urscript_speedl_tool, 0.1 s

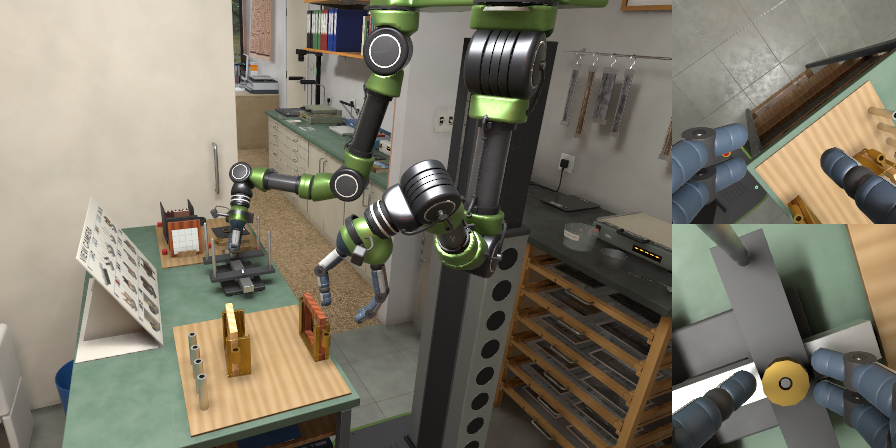R -299 656 1357, -16 99 -2, -15 -1 99, 35, tips 0 -26 146, 12 26 146, -12 26 147. L 32 421 677, -24 97 -10, -93 -20 31, 46, tips 0 32 145, 12 -31 147, -12 -31 147. Base. Camera 1605, 2 38 93, 100 -4 0

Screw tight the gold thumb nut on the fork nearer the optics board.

speedl(in_tool([0.004, -0.003, -0.005, 0.10, -0.06, -0.59]), a=5) # right
rq_move(196) # right
set_thumb([0.000, 0.050, -0.001]) # right
set_index([0.000, -0.038, 0.002]) # right
set_middle([0.000, -0.059, -0.002]) # right
speedl(in_tool([-0.002, 0.003, 0.000, 0.00, 0.00, 0.00]), a=5) # left
rq_move(161) # left
set_thumb([0.000, 0.000, 0.000]) # left
set_index([0.000, 0.000, 0.000]) # left
set_middle([0.000, 0.000, 0.000]) # left
set_base([0.000, 0.000, 0.00])
